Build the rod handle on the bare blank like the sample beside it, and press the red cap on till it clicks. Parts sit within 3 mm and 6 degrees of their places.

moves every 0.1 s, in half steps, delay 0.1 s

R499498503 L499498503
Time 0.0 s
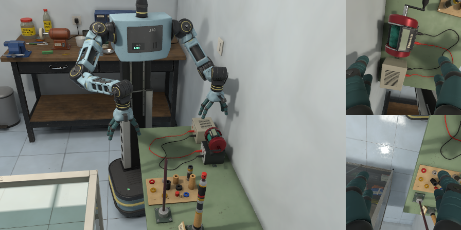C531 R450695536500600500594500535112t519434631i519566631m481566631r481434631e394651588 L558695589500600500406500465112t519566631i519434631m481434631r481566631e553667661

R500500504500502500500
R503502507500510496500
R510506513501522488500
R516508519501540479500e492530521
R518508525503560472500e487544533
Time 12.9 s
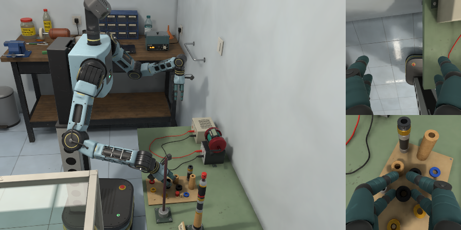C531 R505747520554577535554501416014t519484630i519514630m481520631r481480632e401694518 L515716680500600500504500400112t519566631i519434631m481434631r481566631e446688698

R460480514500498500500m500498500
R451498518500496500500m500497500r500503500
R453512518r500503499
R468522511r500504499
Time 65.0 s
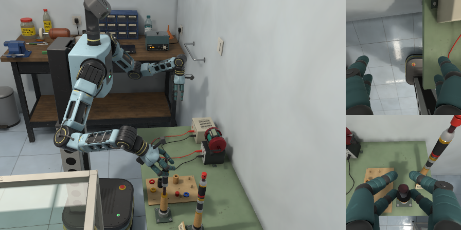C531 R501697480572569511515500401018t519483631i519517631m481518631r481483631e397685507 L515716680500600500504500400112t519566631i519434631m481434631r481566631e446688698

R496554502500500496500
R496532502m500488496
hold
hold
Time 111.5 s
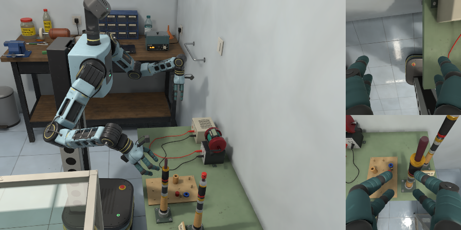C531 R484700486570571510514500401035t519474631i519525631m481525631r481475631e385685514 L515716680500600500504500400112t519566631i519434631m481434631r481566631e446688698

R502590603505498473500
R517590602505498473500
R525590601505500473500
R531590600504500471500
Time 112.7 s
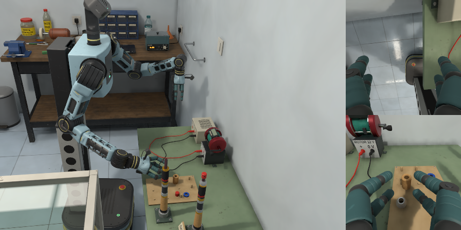C531 R498743530593535514515500401035t519474631i519525631m481525631r481475631e384699559 L515716680500600500504500400112t519566631i519434631m481434631r481566631e446688698

hold
R498504501
hold
hold
hold
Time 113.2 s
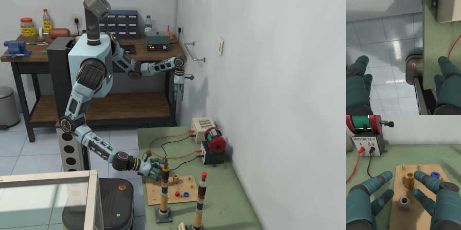C531 R498745531593535514515500401035t519474631i519525631m481525631r481475631e385699559 L515716680500600500504500400112t519566631i519434631m481434631r481566631e446688698

hold
R498500496502500499500
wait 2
R499500498
hold
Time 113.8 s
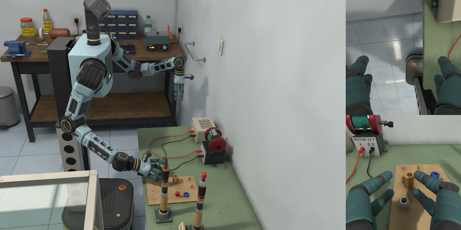C531 R498745530593534514515500401035t519474631i519525631m481525631r481475631e386700559 L515716680500600500504500400112t519566631i519434631m481434631r481566631e446688698

hold
R500522500
R503544501
R503558501
R501552502
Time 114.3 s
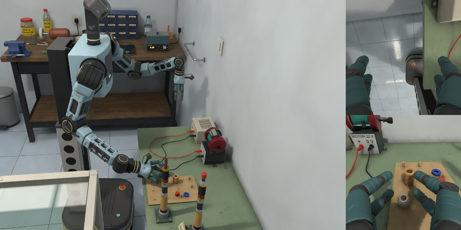C531 R499751530593534514515500401035t519474631i519525631m481525631r481475631e388701559 L515716680500600500504500400112t519566631i519434631m481434631r481566631e446688698

R498534501
hold
hold
hold
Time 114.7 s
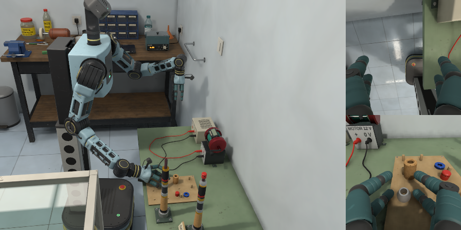C531 R499755531593534514515500401035t519474631i519525631m481525631r481475631e390701559 L515716680500600500504500400112t519566631i519434631m481434631r481566631e446688698

Rm500501500
hold
Rt500506500i500494500m500495500r500505500
hold
Rt500506500r500505500
Rt500505500i500495500m500495500r500505500
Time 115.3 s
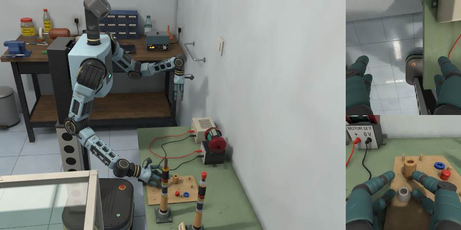C531 R499755531593534514515500401026t519479631i519521631m481523631r481478631e390701559 L515716680500600500504500400112t519566631i519434631m481434631r481566631e446688698

Rt500501500i500499500m500497500r500502500
Rt500505498i500493498m500493498r500506498
Rt500508496i500487495m500486495r500513495
Rt500512495i500481492m500480492r500519492
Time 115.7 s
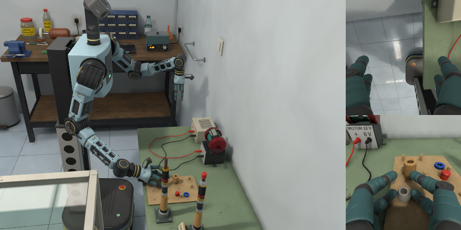C531 R499755531593534514515500401013t519485630i519514630m481520631r481482631e390701559 L515716680500600500504500400112t519566631i519434631m481434631r481566631e446688698

Rm500480492r500519492
Ri500491496r500518493
R499494498t500492504i500512505m500497500r500501501
R500488500m500497501
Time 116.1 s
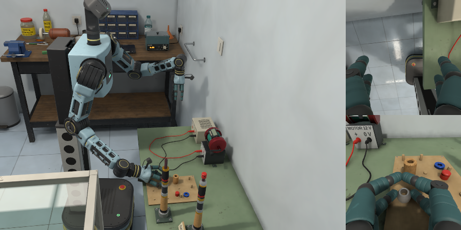C531 R499755531593534514515500401000t519492627i519504626m481519631r481482630e390701559 L515716680500600500504500400112t519566631i519434631m481434631r481566631e446688698

R500474500m500496500r500502501
R498458501m500495500
R495436494m500494499r500505500
R492412482
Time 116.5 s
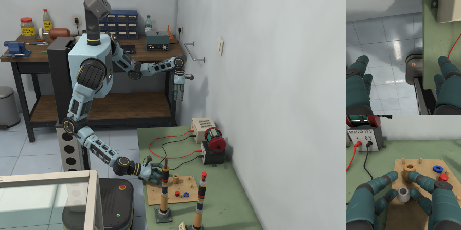C531 R499751531593535514515500401015t519484631i519516631m481519632r481480632e389701559 L516716680500600500504500400112t519566631i519434631m481434631r481566631e446688698

R488396464m500494499r500506499
R483386449r500507498
R478382435m500493498
R477382427r500508497
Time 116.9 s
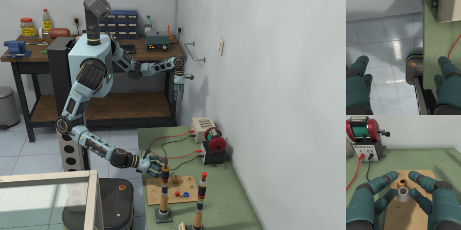C531 R497734525593535514515500401016t519484631i519516631m481519632r481480633e382698555 L515716680500600500504500400112t519566631i519434631m481434631r481566631e446688698

R476384421m500492497r500508497
R475388419r500509497
R476388416m500491497
R476390416r500510496
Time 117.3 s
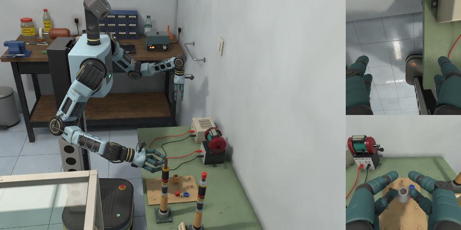C531 R493715512593535515515501401016t519484631i519516631m481519632r481481632e378695546 L515716680500600500504500400112t519566631i519434631m481434631r481566631e446688698

R475390414
R476392412m500490497r500510496
R478392411r500511496
R481394412m500489496
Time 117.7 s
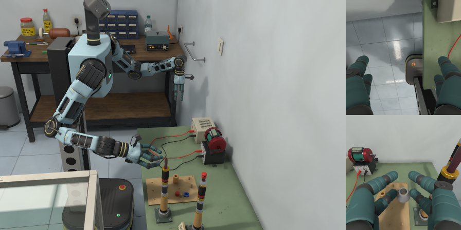C531 R489697497593535515515501401016t519484631i519516631m481519632r481481631e377692535 L515716680500600500504500400112t519566631i519434631m481434631r481566631e446688698

R483400417
R487408424r500512496
R492422435m500488496
R499438450
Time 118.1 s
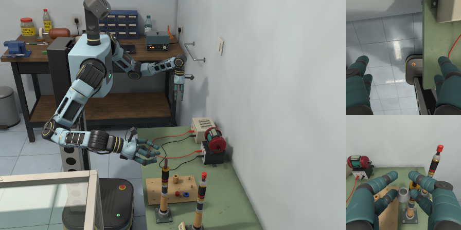C531 R487681483593535515516501401016t519484631i519516631m481519632r481481631e379688522 L515716680500600500504500400112t519566631i519434631m481434631r481566631e446688698

R502458466m500488495r500513496
R500476482m500487495
R499490494
Rm500487495r500514495
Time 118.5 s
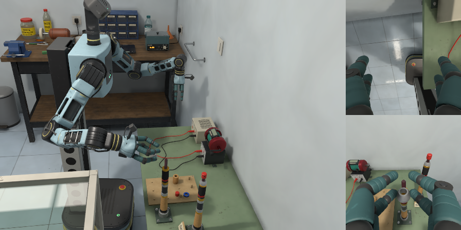C531 R487674478593534515515501401016t519484631i519516631m481518631r481481631e382685516 L516716680500600500504500400112t519566631i519434631m481434631r481566631e446688698

Rm500486495
Rr500515495
hold
Rr500516495
R497498504m500485495
hold
Rr500517494
Rm500484494
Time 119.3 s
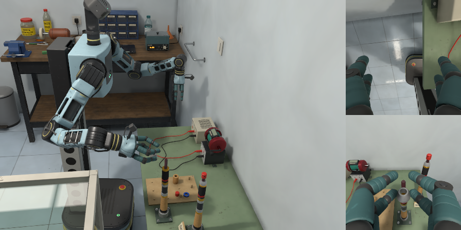C531 R487674478593534514515500401016t519484631i519516631m481518631r481482632e382685516 L515716680500600500504500400112t519566631i519434631m481434631r481566631e446688698

hold
Rm500483494
Rr500518493
R501500502
R516500506m500482494
R535500508
R549502510m500482493r500519493
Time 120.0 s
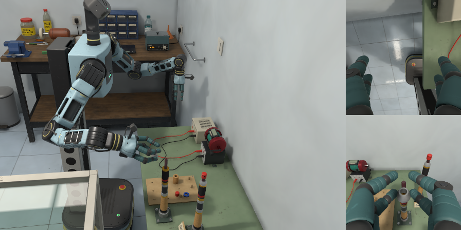C531 R488674478593534515515501401016t519484631i519516631m481518632r481482632e383685515 L515716680500600500504500400112t519566631i519434631m481434631r481566631e446688698

R551504509m500481493
R544506508r500519492
R532508507
R518514505m500480492r500520492
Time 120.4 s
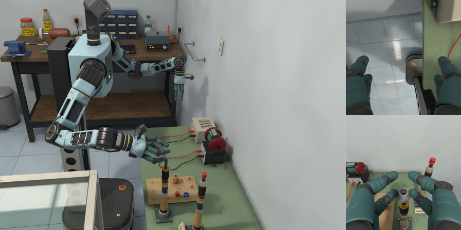C531 R497676479593534515515501401016t519484631i519516631m481518632r481482631e387685512 L516716680500600500504500400112t519566631i519434631m481434631r481566631e446688698

R506520504
R502530504
R499538503m500479492r500520492
R499546503
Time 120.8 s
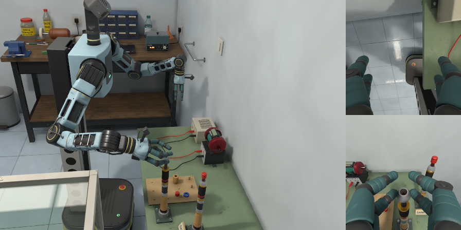C531 R499679480593534514515500401016t519484631i519516631m481518632r481482631e388686512 L515716680500600500504500400112t519566631i519434631m481434631r481566631e446688698

R496546502m500479491r500521491
R496540502
R496532502m500478491
hold
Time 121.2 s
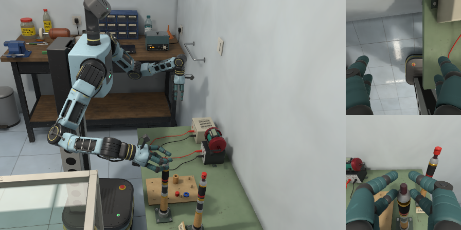C531 R499688480593534514515500401016t519484631i519516631m481518632r481482631e388688516 L516716680500600500504500400112t519566631i519434631m481434631r481566631e446688698

R496508502r500522491
Rm500477490
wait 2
Rt500491500i500509500m500485492r500513493
Rm500487492r500512493
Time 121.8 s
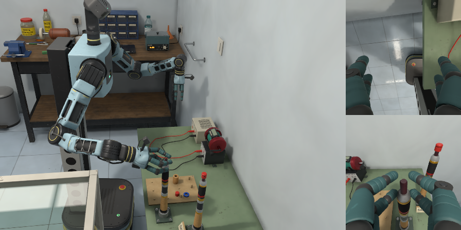C531 R499689480593534514515500401016t519484631i519516631m481518632r481482631e388689516 L515716680500600500504500400112t519566631i519434631m481434631r481566631e446688698

R496498502500502500500m500488492r500511493
R492498502m500488493r500510494
R467502504499504503500m500489495r500509495
R441510510497506508500m500490496r500507496
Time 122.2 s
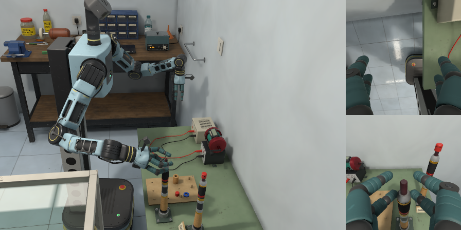C531 R499689480593534514514500401033t519475631i519525631m481520629r481482629e388689516 L516716680500600500504500400112t519566631i519434631m481434631r481566631e446688698

R420528531498508514500m500491496r500506497e432490543
R422548554498510519500m500498499r500495502
R442570574498510523500m500510504r500489505
R468586583498510525500m500513505r500488505
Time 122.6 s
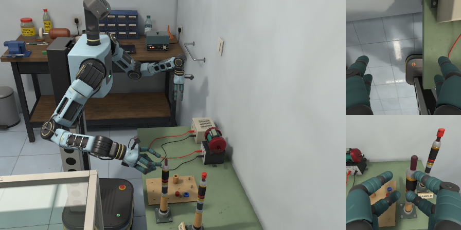C531 R487695485591541509509500400034t519475631i519525631m481512626r481486627e378688523 L515716680500600500504500400112t519566631i519434631m481434631r481566631e446688698

R495594584498510525500
R518598580499510527500m500507502
R536600572499512527500
R551600562499512527500
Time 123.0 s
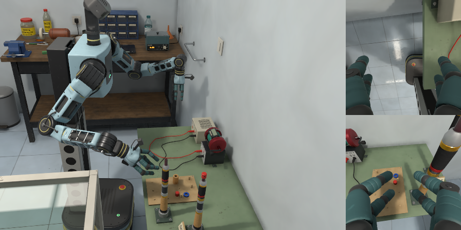C531 R487711498584554503503500400034t519475631i519525631m481524631r481476631e373688532 L516716680500600500504500400112t519566631i519434631m481434631r481566631e446688698

R564600552501512526500r500499500
R575596542501512526500
R582592530500510524500
R585588522500510524500
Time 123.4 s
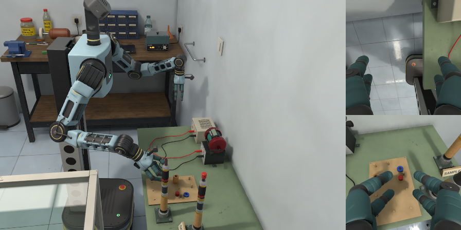C531 R498728507575566497496501400034t519475631i519525631m481525631r481475631e382695534 L515716680500600500504500400112t519566631i519434631m481434631r481566631e446688698

R583576512500510520500
R576566506501508517500
R563550502500506513500
R547536498501504511500
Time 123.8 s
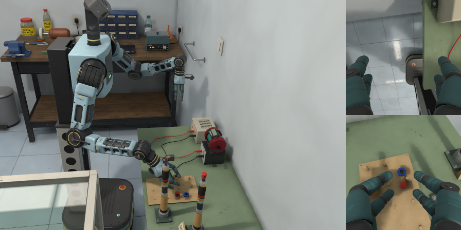C531 R511741509567574494491500400034t519475631i519525631m481525631r481475631e400702535 L516716680500600500504500400112t519566631i519434631m481434631r481566631e446688698

R528520498
hold
R502502499
hold
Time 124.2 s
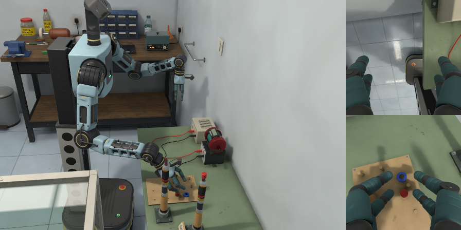C531 R516745508564577493489500401034t519475631i519525631m481525631r481475631e408703535 L515716680500600500504500400112t519566631i519434631m481434631r481566631e446688698

hold
hold
hold
hold
R499498498
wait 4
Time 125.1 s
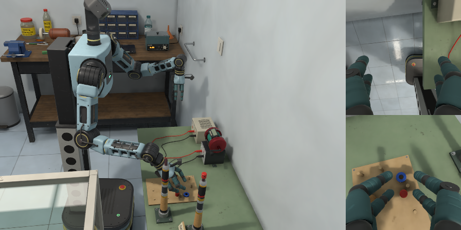C531 R517745508564577493489500401034t519475631i519525631m481525631r481475631e408703535 L515716680500600500504500400112t519566631i519434631m481434631r481566631e446688698

R498522501
R497546499
R498558501
R498552501
R498532501
